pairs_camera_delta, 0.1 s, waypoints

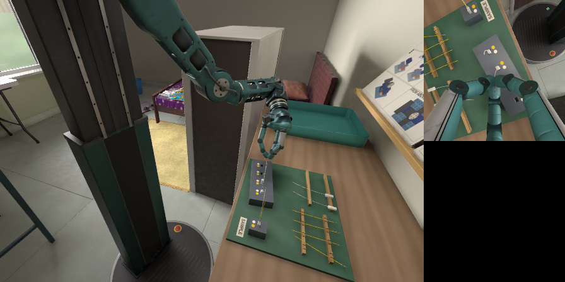R 201 48 686, -19 97 17, -31 -22 92, 0, tips 0 -7 152, 6 4 152, -5 3 152. Base. Camera 572, 2 -83 -55

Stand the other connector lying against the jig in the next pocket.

position x=-8 y=+3 z=+2 rotation rx=+0.1 ry=-0.7 rz=-0.6 grip=+1 thumb thumb_x=+0 thumb_y=+6 thumb_z=-3 index index_x=-8 index_y=-7 index_z=-5 middle middle_x=+7 middle_y=-5 middle_z=-6 | base forward=+0 left=+0 turn_left=+0.0
